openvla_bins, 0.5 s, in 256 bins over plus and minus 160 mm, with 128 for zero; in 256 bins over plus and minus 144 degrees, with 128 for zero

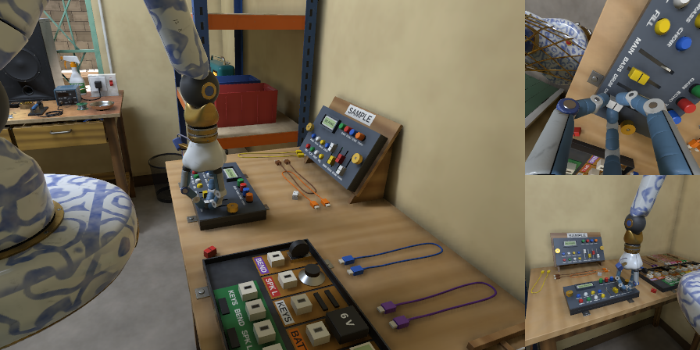R -122 59 754, -1 90 44, 94 -14 30, 12, tips 0 -14 146, 13 7 146, -12 7 146. Base. Camera 426, 1 -90 -43

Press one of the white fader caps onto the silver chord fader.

128 129 128 128 128 128 32 128 121 130 138 133 131 119 132 131 128 128 128
